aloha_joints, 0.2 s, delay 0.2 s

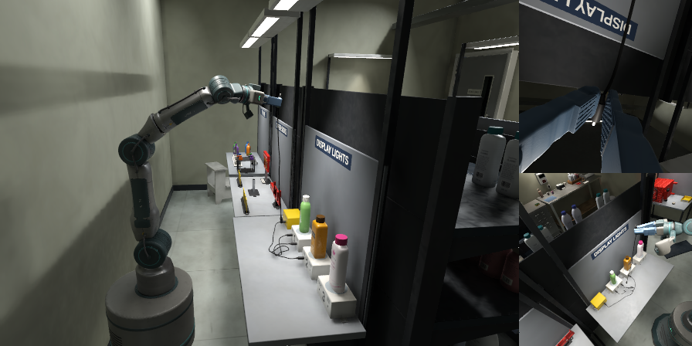R joints 47 -9 70 41 49 -32, 458 -277 695, 94 -28 -19, 30 95 7, 9. Torso joints 55. Base. Camera -543 -1043 776, 73 62 -29, 65 -76 2
[0.819, -0.162, 1.230, 0.710, 0.861, -0.553, 0.10, 0.055, 0.000, 0.000, 0.000]

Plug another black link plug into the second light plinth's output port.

[0.819, -0.162, 1.229, 0.710, 0.861, -0.553, 0.00, 0.055, 0.000, 0.000, 0.000]
